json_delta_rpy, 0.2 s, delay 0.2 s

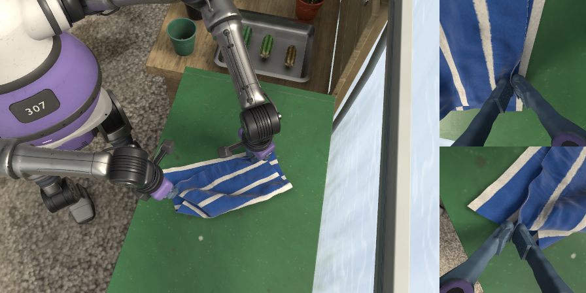R 558 197 1023, 4 29 -96, 96 25 12, 1. L 581 431 1017, -8 9 -99, -99 -12 7, 1. Camera 876 136 1886, -37 24 -90, 52 85 1

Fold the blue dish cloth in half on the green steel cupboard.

{"right": {"grip": 0.00}, "left": {"grip": 0.00}}
